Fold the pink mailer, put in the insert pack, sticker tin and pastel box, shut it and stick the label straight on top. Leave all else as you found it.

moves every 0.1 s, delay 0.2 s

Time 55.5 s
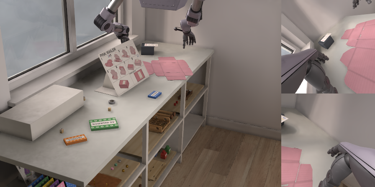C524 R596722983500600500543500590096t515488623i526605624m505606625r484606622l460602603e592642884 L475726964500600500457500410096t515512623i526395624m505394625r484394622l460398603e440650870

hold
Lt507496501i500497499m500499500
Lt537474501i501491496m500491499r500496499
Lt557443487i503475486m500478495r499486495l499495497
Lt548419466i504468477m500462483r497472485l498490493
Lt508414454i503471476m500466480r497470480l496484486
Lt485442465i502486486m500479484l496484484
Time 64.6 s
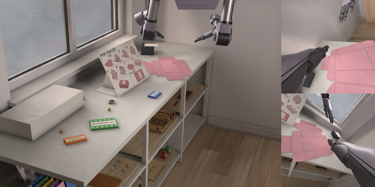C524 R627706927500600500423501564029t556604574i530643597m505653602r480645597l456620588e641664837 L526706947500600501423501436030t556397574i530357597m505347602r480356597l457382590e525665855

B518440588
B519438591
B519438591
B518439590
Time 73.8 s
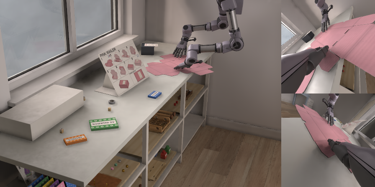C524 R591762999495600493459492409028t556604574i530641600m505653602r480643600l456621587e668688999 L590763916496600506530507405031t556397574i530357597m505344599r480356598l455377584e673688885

R466511486508497494500 L520510492493506496500i499505506m500520518r500502502
R467511484509497494500i500498503l500500499 L519510493i499504505m500520518
R467510483509498494500i500498502r500499501 L518510495492505496500m500520518
R469510482509498494500i500498501l500500499 L516510496492506497500i499504504r500501501
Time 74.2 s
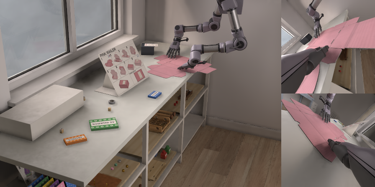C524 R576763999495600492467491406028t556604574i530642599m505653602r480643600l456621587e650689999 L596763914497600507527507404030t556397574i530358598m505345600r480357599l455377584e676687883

R472511482509498495500i500499501r500499500l500500499 L515510498m500521518
R474511482509498495500l499503496 L514510499492505496500i500503503r500500501
R477511482509499495500i500500501m500479518r500501499 L512510500492505496500m500521518
R480510483509499495500r500501499 L511510500492505497500m500521519r500500501
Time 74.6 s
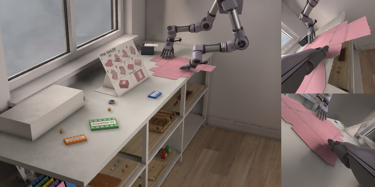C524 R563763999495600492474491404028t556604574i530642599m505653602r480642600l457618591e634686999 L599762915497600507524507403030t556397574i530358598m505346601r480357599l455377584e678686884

R482511484509500495500i500499500r500501499 L510510500492505497500m500521519r500504504
R485511486509500495500r500501499 L510510500i500502502r500500499
R492511491i500500499m500479518
R500511495 Li500501501r500498496
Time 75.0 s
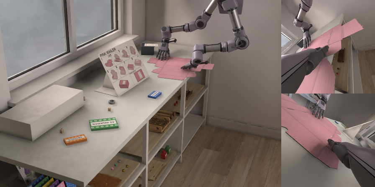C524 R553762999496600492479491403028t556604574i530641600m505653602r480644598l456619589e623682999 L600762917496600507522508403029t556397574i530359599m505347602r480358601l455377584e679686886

Ri500501498 Lr500498496
Ri500501497m500480517 Lr500498496
R504508498i500501497 L508508497i500500501m500520517r500498495
R506490497509503496500i500502496 L508491498i500499500
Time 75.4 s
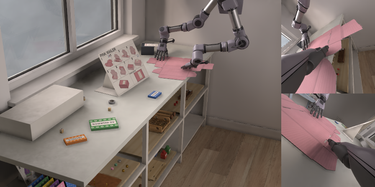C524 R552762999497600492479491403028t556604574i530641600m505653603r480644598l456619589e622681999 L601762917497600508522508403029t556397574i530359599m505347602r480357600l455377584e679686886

R512472496509505496500i500502495 L504475499491505497500r500499497
R530475494508511496500i500503496m500483513 L486475504493507498500i500498497m500517513r500499500
R545487491505516498500i500502497m500501500 L465484510495509498500m500510507
R556497487502519499500i500501500m500516487 L453493515497511499500m500489492
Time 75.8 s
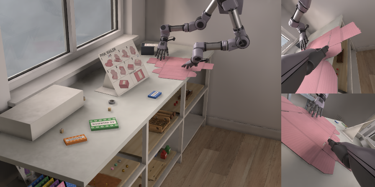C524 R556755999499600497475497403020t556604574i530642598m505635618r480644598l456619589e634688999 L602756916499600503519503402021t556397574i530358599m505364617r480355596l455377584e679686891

R558499487501519499500m500518485 L452497516498511499500m500484487
R559500487500519499500i500499501m500513488 L452499516499511500500i500498497m500485487
R556499488500519499500m500506494 L453499515500510500500m500490491
R557499488500519500500 L453499515500510500500m500494494
